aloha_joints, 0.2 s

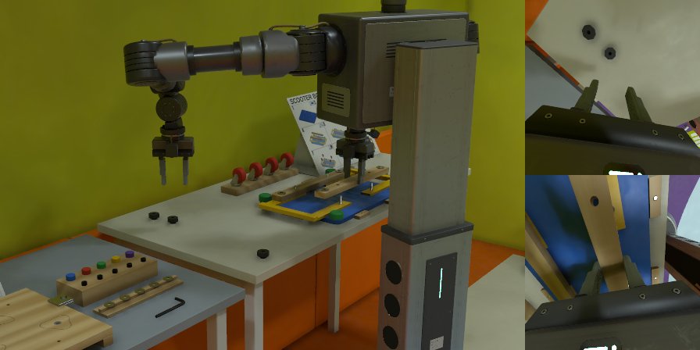R joints 80 11 -117 123 -70 -24 -90, 333 -113 77, 0 0 -100, -94 -34 0, 37. L joints 85 68 -103 111 -74 -8 -80, 410 460 142, 0 0 -100, -53 -85 0, 49. Torso joints 853. Base. Camera -1431 1272 727, 83 -49 -28, -51 -86 0
[1.476, 1.193, -1.798, 1.935, -1.285, -0.142, -1.399, 0.45, 1.399, 0.201, -2.040, 2.147, -1.225, -0.413, -1.574, 0.34, 0.853, 0.000, 0.000, 0.000]

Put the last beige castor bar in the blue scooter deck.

[1.476, 1.193, -1.798, 1.935, -1.285, -0.142, -1.399, 0.45, 1.394, 0.190, -2.043, 2.161, -1.232, -0.423, -1.548, 0.25, 0.853, 0.000, 0.000, 0.000]
